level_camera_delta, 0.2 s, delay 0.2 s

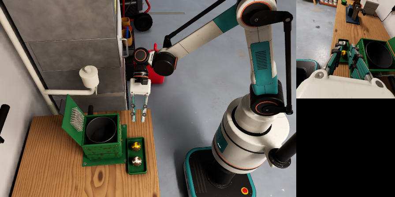R -38 794 529, -5 57 -82, -100 -1 6, 24. Camera 968, 0 78 62, 100 0 0

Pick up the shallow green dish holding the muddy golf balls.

R524559501500483499500
